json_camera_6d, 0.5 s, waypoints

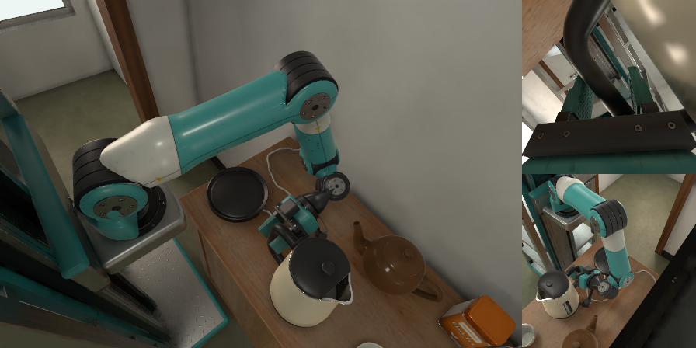R 24 149 663, -77 64 -6, 44 45 -78, 47. Camera 737, 7 -57 -82
{"arm": {"position": [0.024, 0.149, 0.663], "rotation": [0.471, 0.625, 0.623, 0.437, 0.447, -0.780], "gripper": 0.047}}

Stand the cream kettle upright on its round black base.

{"arm": {"position": [0.024, 0.136, 0.646], "rotation": [0.484, 0.626, 0.611, 0.437, 0.432, -0.789], "gripper": 0.038}}
